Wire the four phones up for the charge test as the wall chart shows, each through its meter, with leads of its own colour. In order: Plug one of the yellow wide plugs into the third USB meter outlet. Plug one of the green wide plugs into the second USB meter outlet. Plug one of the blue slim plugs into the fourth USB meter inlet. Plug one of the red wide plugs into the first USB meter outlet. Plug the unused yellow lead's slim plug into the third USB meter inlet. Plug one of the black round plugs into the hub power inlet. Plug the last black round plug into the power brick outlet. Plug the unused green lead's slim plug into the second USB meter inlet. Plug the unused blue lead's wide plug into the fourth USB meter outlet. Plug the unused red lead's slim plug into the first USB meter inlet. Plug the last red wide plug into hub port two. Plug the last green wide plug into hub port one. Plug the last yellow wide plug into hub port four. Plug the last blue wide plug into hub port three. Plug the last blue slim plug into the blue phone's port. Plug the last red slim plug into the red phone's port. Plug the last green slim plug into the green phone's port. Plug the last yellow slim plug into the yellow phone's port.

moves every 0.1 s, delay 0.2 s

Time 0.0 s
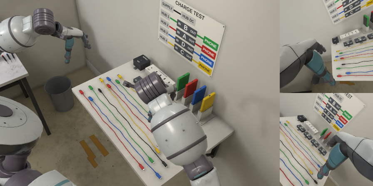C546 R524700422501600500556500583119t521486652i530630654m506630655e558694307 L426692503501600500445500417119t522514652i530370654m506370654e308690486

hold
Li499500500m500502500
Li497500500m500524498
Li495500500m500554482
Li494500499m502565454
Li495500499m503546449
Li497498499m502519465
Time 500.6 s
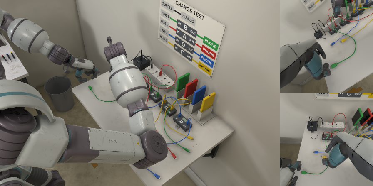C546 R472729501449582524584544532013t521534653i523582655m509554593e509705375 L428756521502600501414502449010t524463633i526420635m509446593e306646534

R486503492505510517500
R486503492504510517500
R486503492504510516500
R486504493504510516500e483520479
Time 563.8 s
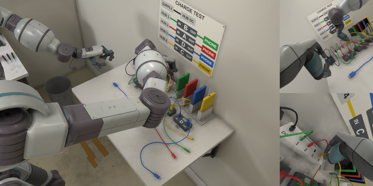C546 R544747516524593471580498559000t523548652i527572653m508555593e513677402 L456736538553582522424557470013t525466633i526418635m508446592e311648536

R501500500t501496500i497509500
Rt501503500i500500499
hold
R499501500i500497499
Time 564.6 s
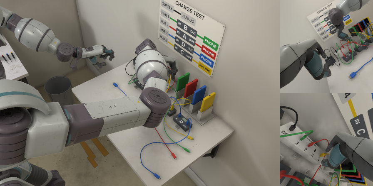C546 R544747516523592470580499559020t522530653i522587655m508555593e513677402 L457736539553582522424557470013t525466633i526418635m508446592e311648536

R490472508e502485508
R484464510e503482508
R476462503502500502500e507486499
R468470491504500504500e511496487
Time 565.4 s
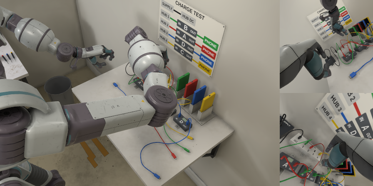C546 R528728514519596477580498560020t522530653i522587655m508555593e518672399 L457736539553582522424557470013t525466633i526418635m508446592e311648536

R460502463509501508500e508521458
R460502464509500508500e506520460
R463501466508500508500e503518462
R467502469507500507500e501517467
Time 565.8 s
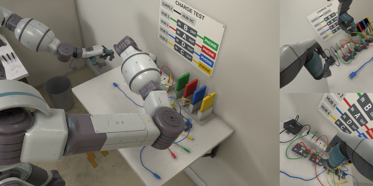C546 R511728499509599491581498559020t522530653i522587655m508555593e523680381 L457736539553582522424557470013t525466633i526418635m508446592e311648536

R480501481504500505500
R492502492
hold
hold
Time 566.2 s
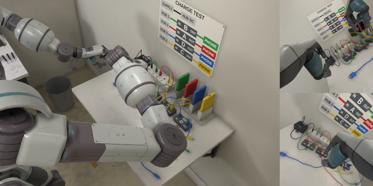C546 R500728490502600500580498559020t522530653i522587655m508555593e524686368 L457736538553582522424557470013t525466633i526418635m508446592e311648536

hold
hold
hold
hold
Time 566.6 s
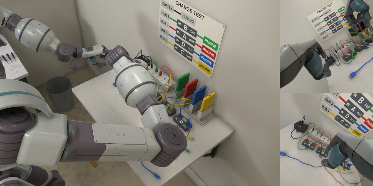C546 R500728490501600500580499559020t522530653i522587655m508555593e524686368 L457736539553582522424557470013t525466633i526418635m508446592e311648536

R496502502506501505500t500502500i500498500 L504508496497497505500i500501500
R493502503512501510500t500501500 L507515492494494511500
R492503502516500513500t500505499i501494499m500500499 L510519488492492515500t500497499i501503499m500500499
R492502502517500513500t500501500i500498500m500500501e496517469 L510518488492492516500t499498500i500501500m500500501
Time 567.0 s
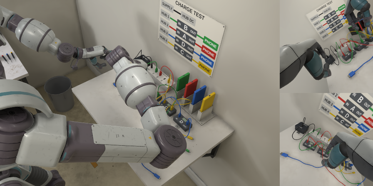C546 R498728491495600507581500559019t522531653i522585655m508555593e523689364 L458739537547586520422551464012t525465633i526419635m508446592e314649537

R491504502516500513500t500502500i500498500m500500501 L509519487491492516500t500498499i500502499m500500499
R491503503516500513500t501506499i501494499m500500498 L508520488491492516500t500501501i500499501m500500501e536499510
R491503504516500514500t500501500i500499500m501500500 L508519490492492516500t500500501e539497510
R491503504517501514500m500500501 L509519490492493516500e541497509
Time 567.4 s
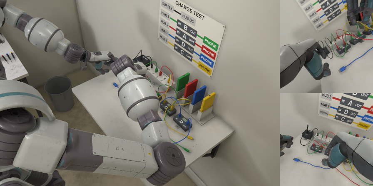C546 R495729492479594526581502559015t522533653i523583655m508554593e521694356 L460746533528595514418531452009t524463632i526421634m508446592e323649540

R491506503517501513500 L509520489492493516500e541499508
R491505503517500513500 L509518489492493514500e539500506
R491504503516500513500 L505511493495495509500
R490504504516501513500
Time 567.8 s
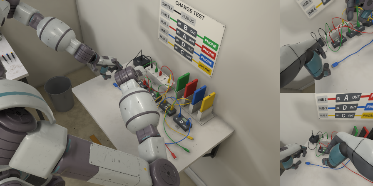C546 R490730495462579548580503559014t522534653i523582655m508554593e515704342 L463756527504600502420505440010t524464633i526420636m508446593e343649544

R489505504516501513500 L499500501500499501500
R490505504516500512500
R494503502511500508500
hold
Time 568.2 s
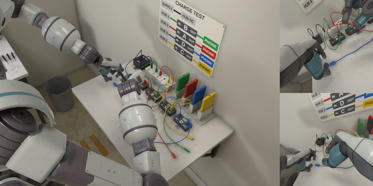C546 R485731497451562561580505560014t522534653i523582655m508554593e510711336 L463757527501600501422501438010t524463633i526420636m508446593e345649544

hold
hold
hold
hold
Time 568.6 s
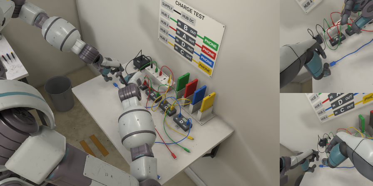C546 R485731498448555565580505560014t522534653i523582655m508554593e506715333 L464757527501600501422501438010t524463633i526420636m508446593e345649544

hold
R497507504 L501511500500501501500
R493514508e493507507 L501522500
R491519510500500501500e491509509 L500526500
R493516510e491509508 L499521501
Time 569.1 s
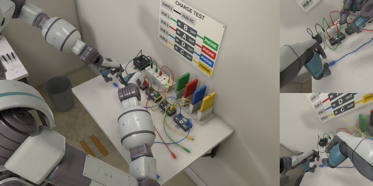C546 R484733499448555565580505560014t522534653i523582655m508554593e505715333 L464759527500600501421500439010t524463633i526420636m508446593e346649544

R495511506e493506505 L500516500
Re496503502 L500512499
L500505500
hold
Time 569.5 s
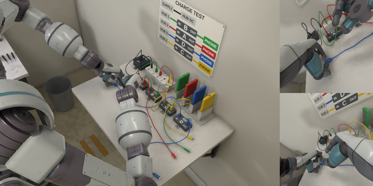C546 R481738502447555565580505560014t522534653i523582655m508554593e502719336 L464768527500600501421500439010t524463633i526420636m508446593e349653544

hold
hold
hold
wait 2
R500499500
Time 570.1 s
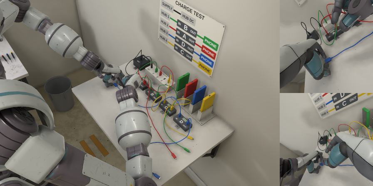C546 R481738502447555565580505560014t522534653i523582655m508554593e502719337 L464768527500600501421500439010t524463633i526420636m508446593e349654543

L500501500
hold
hold
hold
Lt500498500i500502500
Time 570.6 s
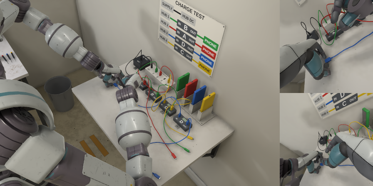C546 R481738502447555565580505560014t522534653i523582655m508554593e502719337 L464769527500600501421500439010t524463633i526420636m508446593e349654543

Lt500495500i500505500
Li500505500
Li501505500
Lt500498500i501505500
Lt500501500i500501500
Lt500499498i500502498m500500499
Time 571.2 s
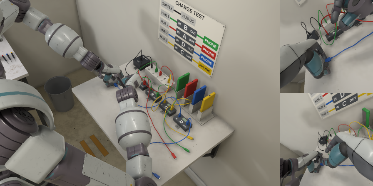C546 R481738502447555565580505560014t522534653i523582655m508554593e502719337 L464769527500600501421500439003t524459634i527425636m508446593e349654543

L500500500t501496497i501505497m500500496
L500499500t501493496i501507496
L500495500m500500496
L500491499499500499500t500493498i501507497m500500496
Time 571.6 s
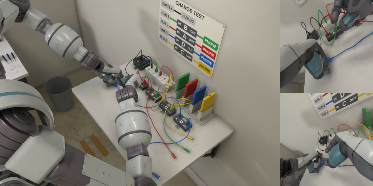C546 R481738502447555565580505560014t522534653i523582655m508554593e502719337 L464769527500600501421500439002t524459632i527427635m509446592e349654543

L500488499495500496500m500500496
R499502501 L500487498490500492500i501508497m500500496
R492514510 L500488498487500490500t501492497m500500496
R484527519 L499488498486500490500
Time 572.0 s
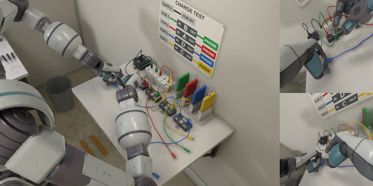C546 R481738502447555565580505560014t522534653i523582655m508554593e502719337 L464766526502600498421500439001t524458633i527427635m509446586e347653544

R481532522e480519521 L499489499486500490500m500500496e478494498
R485526520e482515518 L499489499487500490500e481494498
R492515512e489509511 L500493499492500493500
R496506504e494504504 Lm500499498
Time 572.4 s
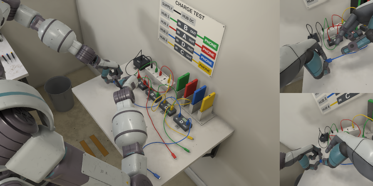C546 R475748509447555565580505560014t522534653i523582655m508554593e495725344 L464760525517596478421500439001t524458633i527428635m509446581e336650543

Re498501500
hold
hold
hold
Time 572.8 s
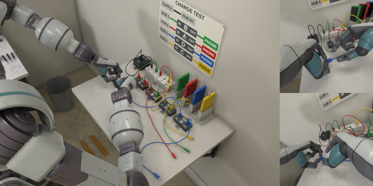C546 R474751511447555565580505560014t522534653i523582655m508554593e494726345 L464758524521594474421501439001t524458633i527428635m509445578e334650542

hold
hold
R496508503502504503500
R492516506504508506500
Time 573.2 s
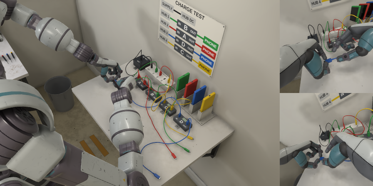C546 R474751511447555565580505560014t522534653i523582655m508554593e493726345 L464759524521594474421501439001t524458633i527428635m509445578e334650542

R489519509504507506500
R491512511
R493508510
R495507507500501500500e493504507
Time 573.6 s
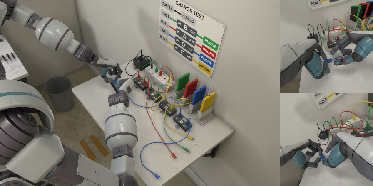C546 R471755513449549570583508555014t522534653i523582655m508554593e483733345 L464759524521594474421501439001t524458633i527428635m509445578e335651542

R497503503
R499501501
hold
hold
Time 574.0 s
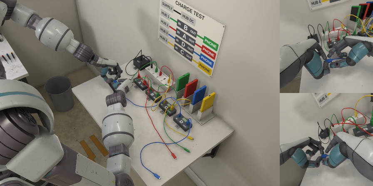C546 R469758516450549571584508554014t522534653i523582655m508554593e480735348 L464759524521594474421501439001t524458633i527428635m509445578e334650542

hold
L500500500
hold
hold
Rm500500499
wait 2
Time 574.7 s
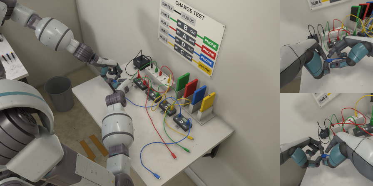C546 R469758516450549571584508554014t522534653i523582655m508554593e480735348 L464758524521594474421501439001t524458633i527428635m509445578e334650542

hold
R498499500t499503500i500497500m500500501
R497499500500501500500t500505500i501495500
R498499501
Rt500504500i500495500
